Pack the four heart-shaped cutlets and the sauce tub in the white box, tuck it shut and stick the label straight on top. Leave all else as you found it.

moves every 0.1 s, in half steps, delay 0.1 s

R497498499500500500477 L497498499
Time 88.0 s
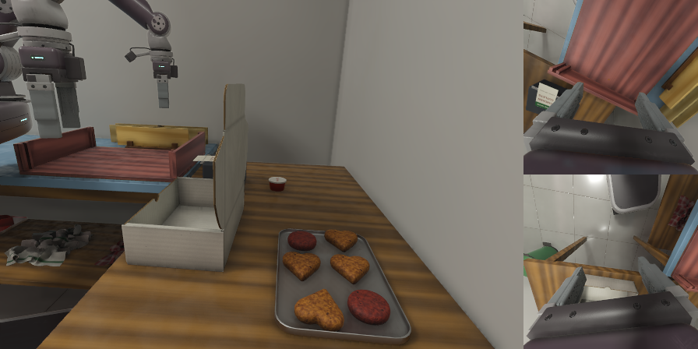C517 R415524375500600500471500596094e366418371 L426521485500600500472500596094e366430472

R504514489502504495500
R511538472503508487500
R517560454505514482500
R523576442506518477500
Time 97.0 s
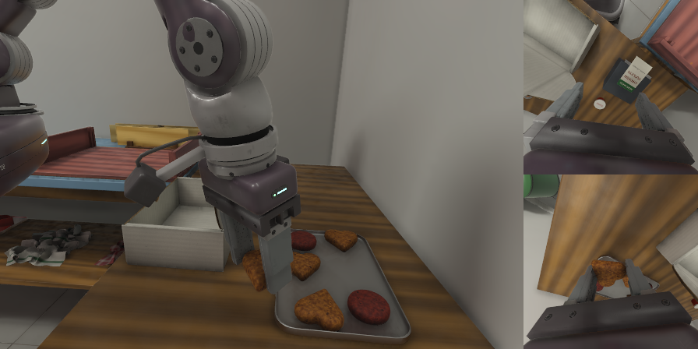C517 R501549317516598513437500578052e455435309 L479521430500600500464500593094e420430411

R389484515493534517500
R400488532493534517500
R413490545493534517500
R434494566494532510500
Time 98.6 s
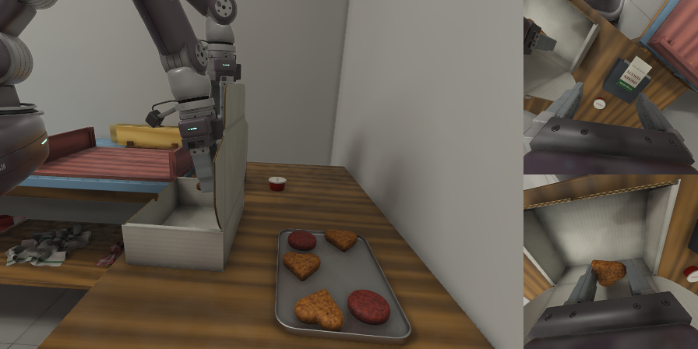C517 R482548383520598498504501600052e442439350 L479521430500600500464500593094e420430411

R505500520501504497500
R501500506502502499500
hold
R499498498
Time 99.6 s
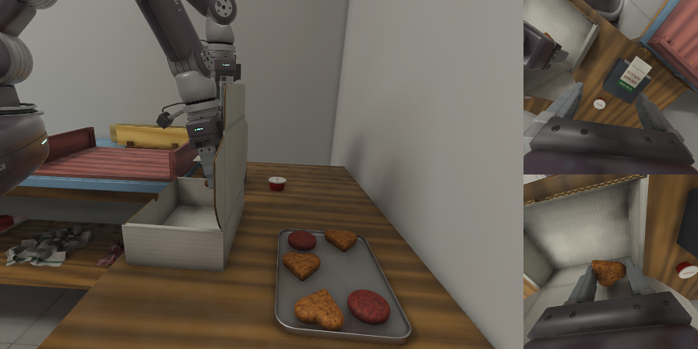C517 R483551389522597498508500600052e443443354 L479521430500600500464500593094e420430411

R499560498
R499556498
R496548497
R496530497
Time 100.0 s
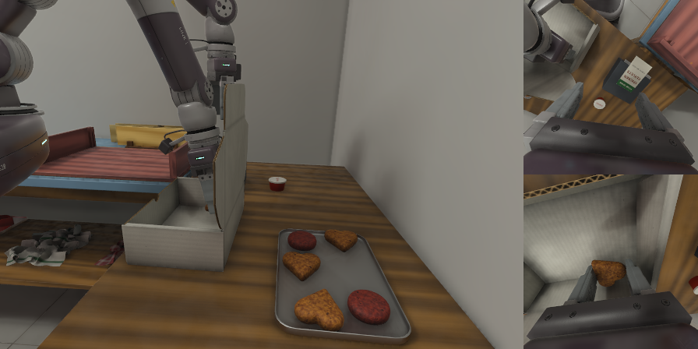C517 R484564389522598498508501600052e446452359 L479521430500600500464500593094e420430411

R499514498502500499513
hold
R499498498500500500500
hold
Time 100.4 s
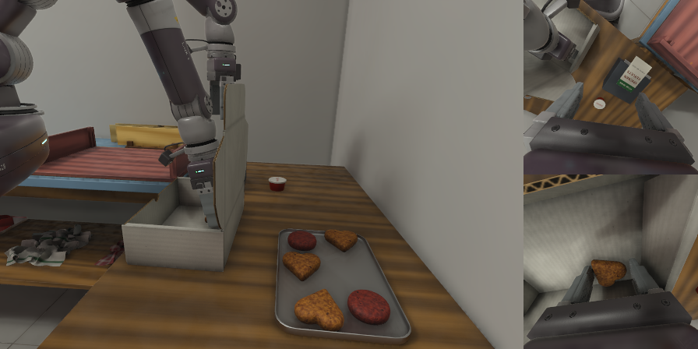C517 R484569389522597499508500600065e447455360 L479521430500600500464500593094e420430411

hold
hold
R499470498
R499438498
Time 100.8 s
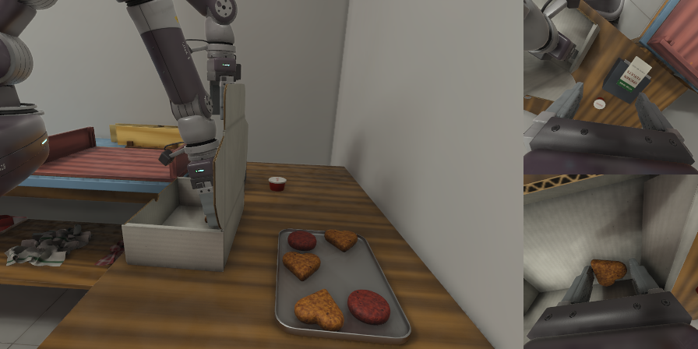C517 R483568388522597498508500600065e447455360 L479521430500600500464500593094e420430411

R497412495
R496406487500502500504
R490432452502514504500
R483466417501526506500
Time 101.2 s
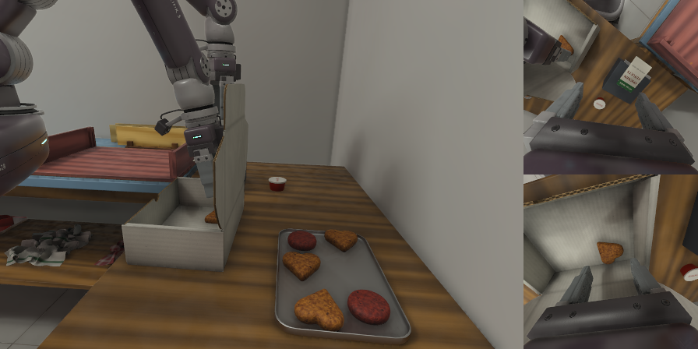C517 R483550386523597499509499600069e443443354 L479521430500600500464500593094e420430411

R480488396502532508500
R479494390502532508500e501466448
R478496388503532505500e503468447 Le503498501
R476496389501532506500
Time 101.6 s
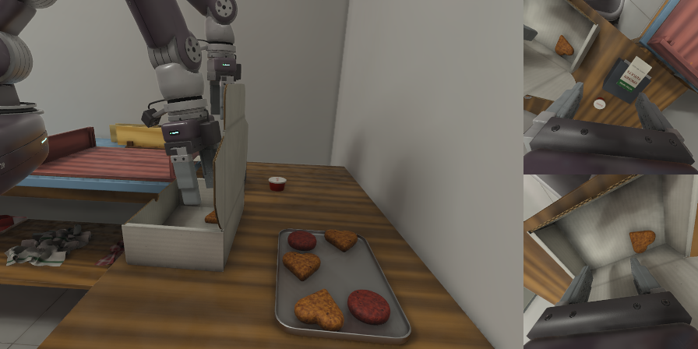C517 R479548365517599497531498595069e441434342 L479521430500600500464500593094e421430411

R475496390502532508500
R476496389502534508500
R479496390502534508500
R480494392502534508500
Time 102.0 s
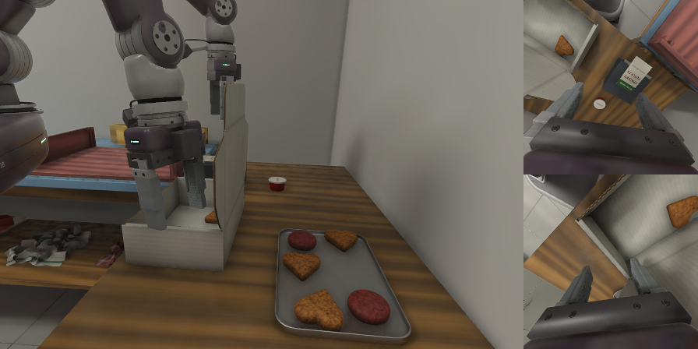C517 R474547341511599496553498585069e441429330 L479521430500600500464500593094e421430411

R490492398501534506500
R505490406501534506500
R530486416501532506500
R556484428500526504500
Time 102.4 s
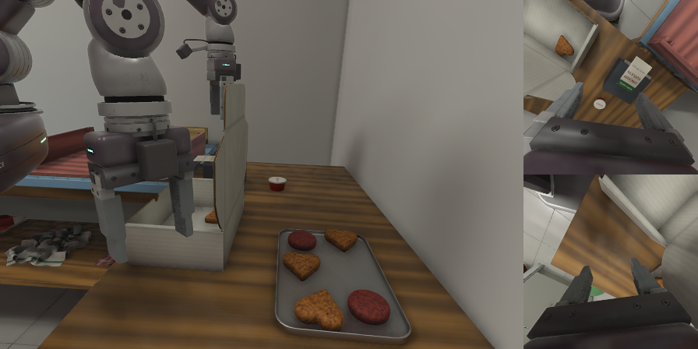C517 R473546321505600497572499569069e442426318 L479521430500600500464500593094e421430411

R581480451499520503500
R595480475501518502500
R601484501500516500500
R602494521500514500500
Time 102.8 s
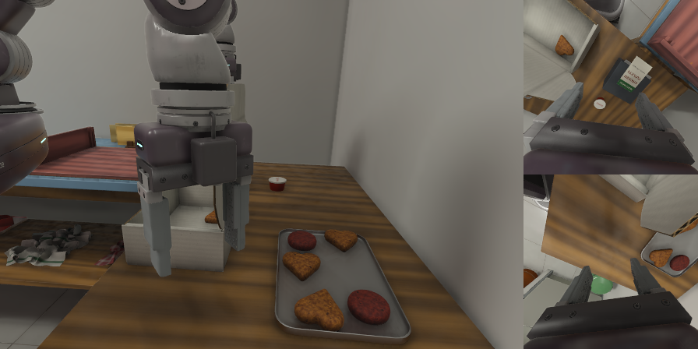C517 R491542312501600498582500557069e449427311 L479521430500600500464500593094e421430411

R591508544499510498500
R580520563499506498500
R565530577498504496500
R551536584498502496500
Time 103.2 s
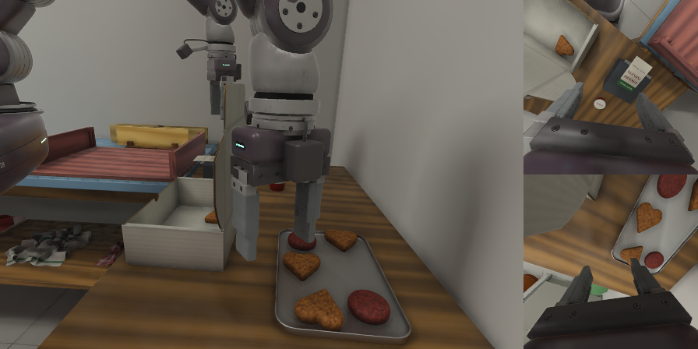C517 R510544323501600497586501552069e461436316 L479521430500600500464500593094e421430411

R542540589
R537540589499500498500
R528534571
R519524551501500497500
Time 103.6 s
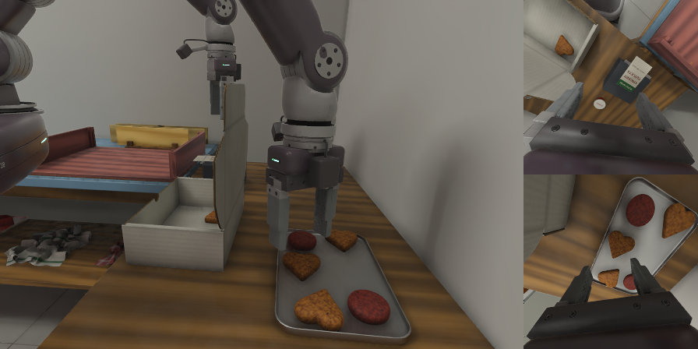C517 R519553341501600495586502551069e469447327 L479521430500600500464500593094e420430411

R510512529
R504504512501500497500
hold
hold
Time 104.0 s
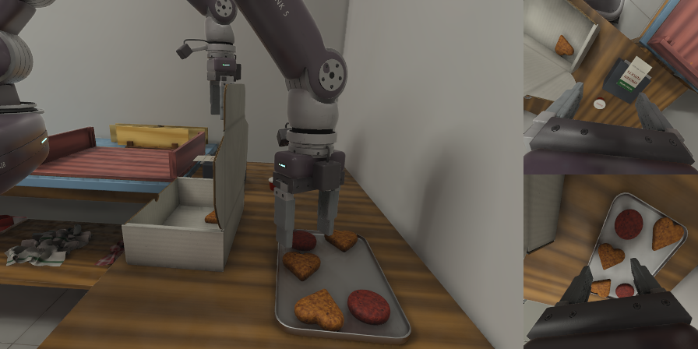C517 R522555346502600495586500551069e471452332 L479521430500600500464500593094e420430411

hold
R502516504
R504534507
R504538507500498500500
R502534504
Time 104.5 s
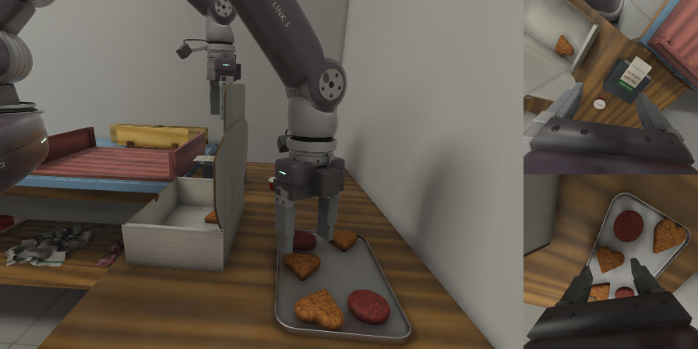C517 R522559347502600495586500551069e473455333 L479521430500600500464500593094e420430411

R499530503
R498526501501500497497
R504516503500500500496
R512504505500500500500
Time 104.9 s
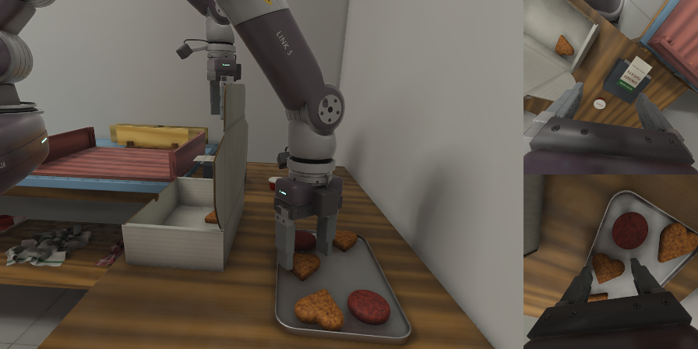C517 R523566348503600495586500552066e475461334 L479521430500600500464500593094e420430411

R509504505500500500497
R501506502
R498504501501500497497
R497502499
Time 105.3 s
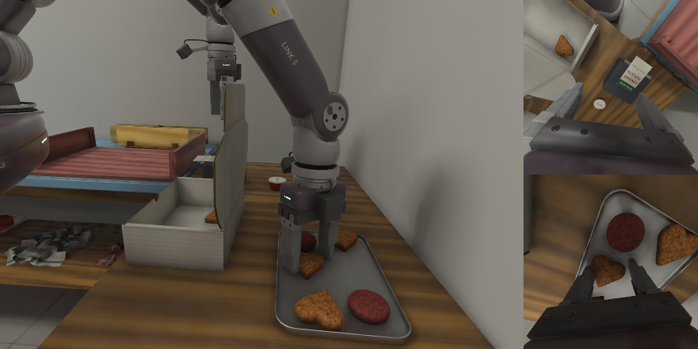C517 R525568349502600495586501552062e476463334 L479521430500600500464500593094e420430411

R497500499500500500497
hold
R500498500500500500497
hold
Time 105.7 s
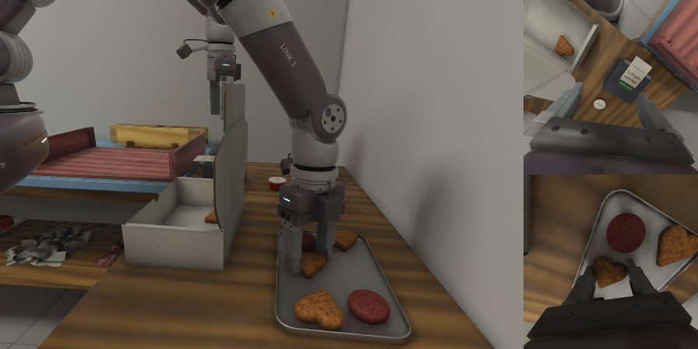C517 R524568349503600496586500552056e476463334 L479521430500600500464500593094e420430411

R497494499
R496472497
R496448488500498500497
R489442461504490504496
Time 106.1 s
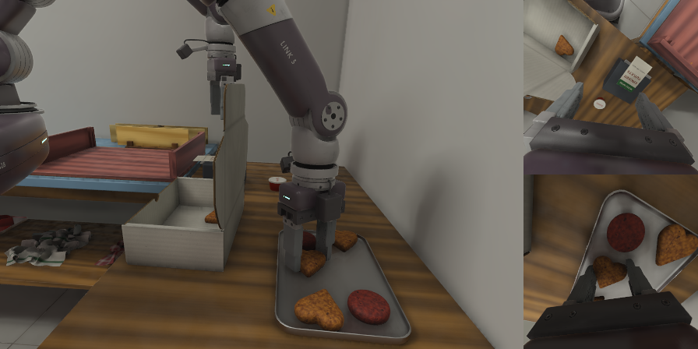C517 R524566349503600495585500552054e475462334 L479521430500600500464500593094e420430411

R480452432509482509509
R474462410512476510497
R467466402512474510496
R450470408512472512509
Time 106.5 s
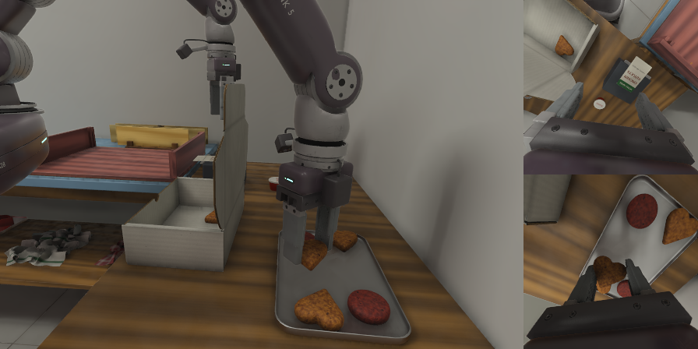C517 R521556336499600501579500562052e473451324 L479521430500600500464500593094e420430411

R433474419512470510500
R416478434504470504500
R404482449496470497500
R396486465495472494500
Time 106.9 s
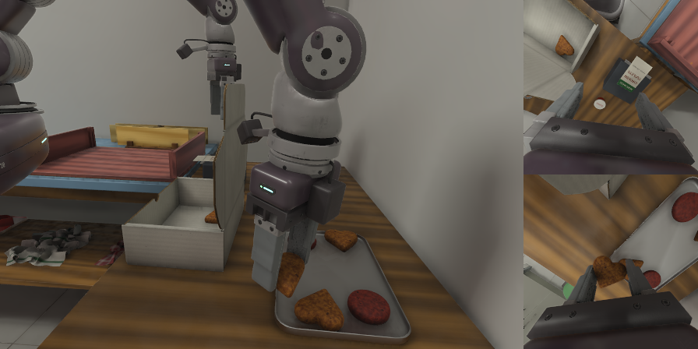C517 R508551319493599508564499577053e467442312 L479521430500600500464500593094e420430411

R393490477496474496500
R392492493494472496500
R395492514493470495500
R409492545495472494500
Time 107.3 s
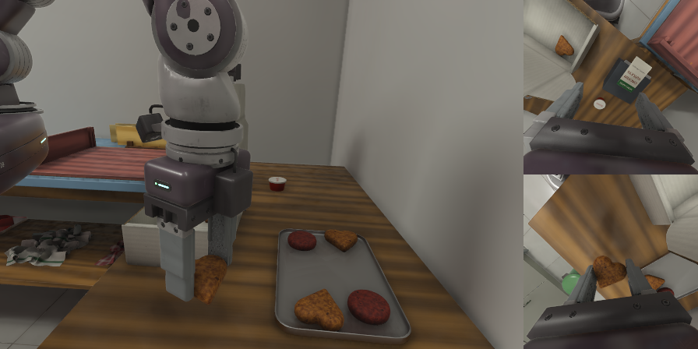C517 R485549314497600503547499588053e453431311 L479521430500600500464500593094e421430411

R426494572498476496500
R452498593499482498500
R474500606501486497500
R489500613504486498500
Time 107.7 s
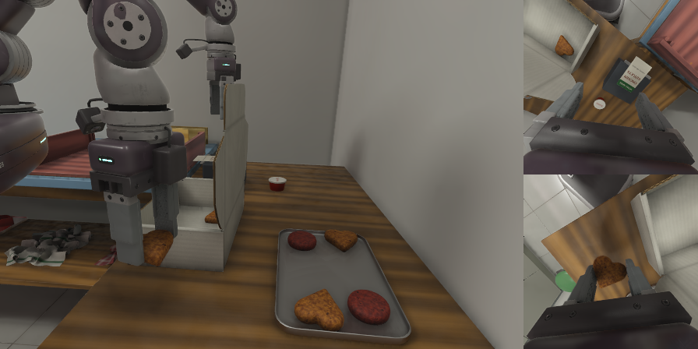C517 R470548327500600499530501595053e443427320 L479521430500600500464500593094e421430411

R493498613504488498500
R493498613502488499500
R494500614501488497500
R496500614503488496500
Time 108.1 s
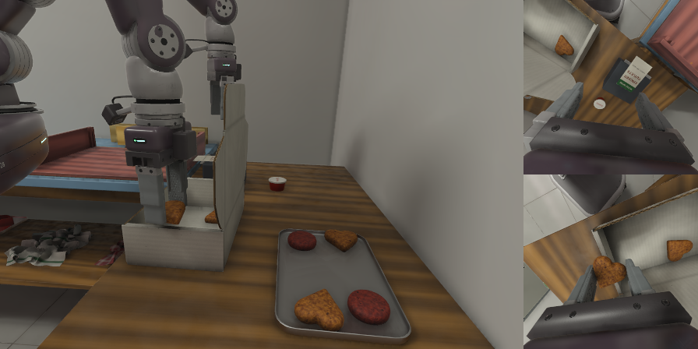C517 R469548351502600499521501598053e441429333 L479521430500600500464500593094e421430411

R495500612504488498500
R495500612502488499500
R495500607501488497500
R497500589501490497500
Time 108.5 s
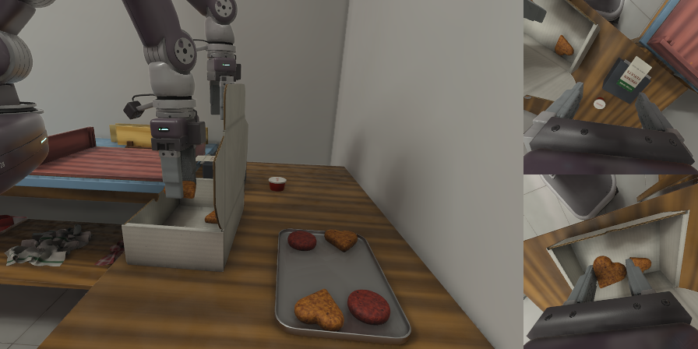C517 R468548375504600499513501599053e440434346 L479521430500600500464500593094e421430411

R497500562502494499500
R497500535
R498498514502498499500
R500498504
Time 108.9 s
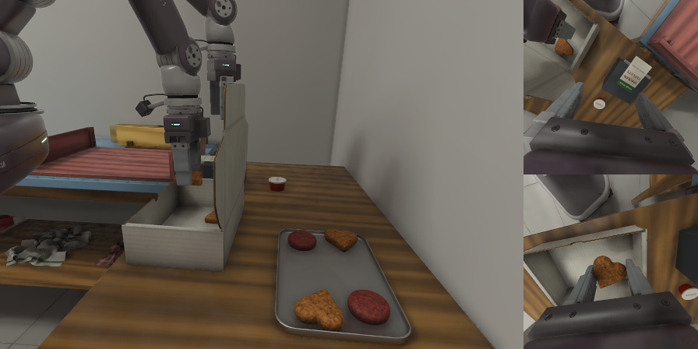C517 R468548389505600499508501600053e439439353 L479521430500600500464500593094e421430411

R500498500502500499500
hold
hold
hold
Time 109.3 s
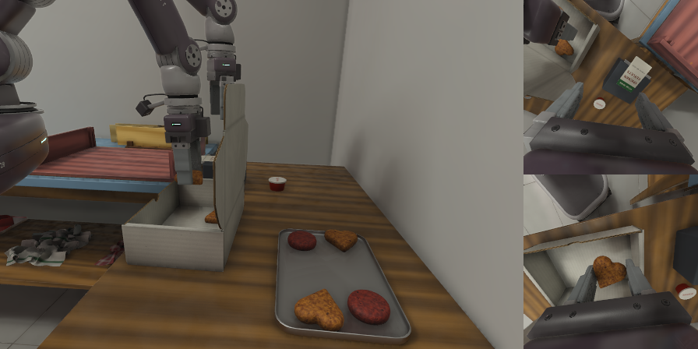C517 R468548390505600500508500600053e439439353 L479521430500600500464500593094e421430411

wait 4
R499518498
R499536498
R499546498
R499548498
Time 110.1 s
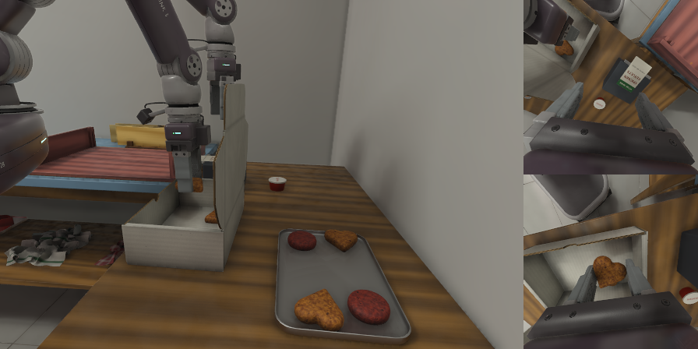C517 R468553390505600499508500600053e440441355 L479521430500600500464500593094e421430411

R499548498
R499546498
R499544498
R499536498
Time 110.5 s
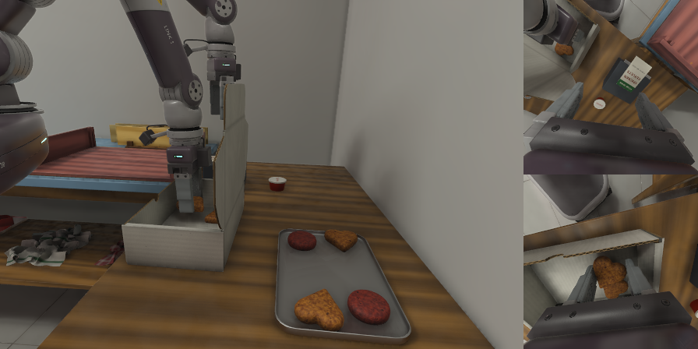C517 R469564390505600499508500600053e443448359 L479521430500600500464500593094e421430411

R499522498
R497510499500500500511
hold
hold
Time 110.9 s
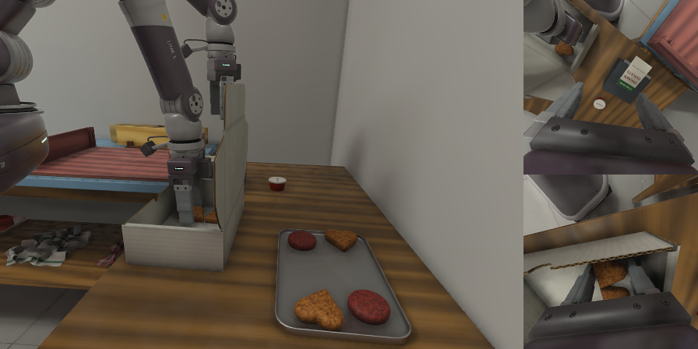C517 R469569390505600499508500600064e444452361 L479521430500600500464500593094e421430411

hold
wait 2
R499470498
R499438498
R500412496
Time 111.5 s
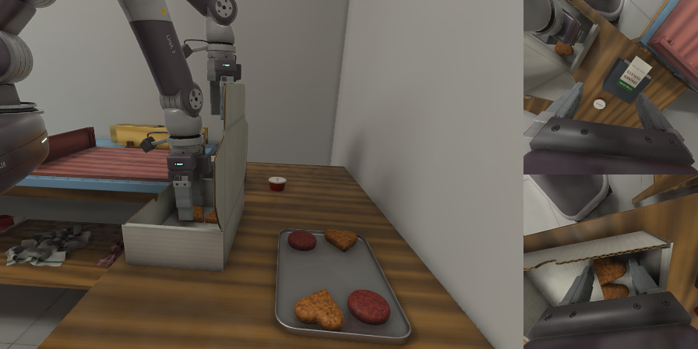C517 R469565390505600499508500600064e444451360 L479521430500600500464500593094e421430411

R500406487500498500505
R503434452500494500500
R508470416500488500500
R509490395498486501500
